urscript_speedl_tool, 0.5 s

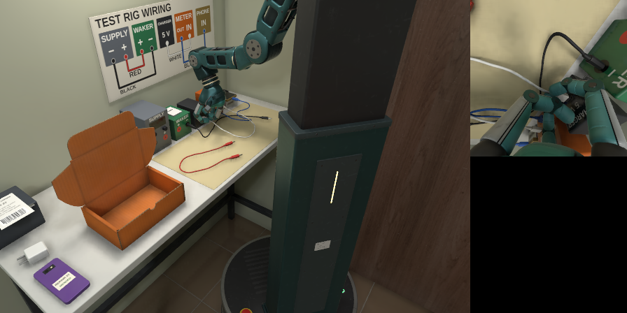R -101 612 1114, -16 98 12, -78 -20 59, 16, tips 0 29 104, 9 5 133, -8 5 133. Base. Camera 641, -1 57 82, 100 1 0

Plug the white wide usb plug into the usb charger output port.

speedl(in_tool([-0.001, -0.030, -0.002, 0.00, 0.00, 0.00]), a=5)
rq_move(253)
set_thumb([0.000, 0.000, 0.000])
set_index([0.000, 0.000, 0.000])
set_middle([0.000, 0.000, 0.000])
set_base([0.000, 0.000, 0.000])
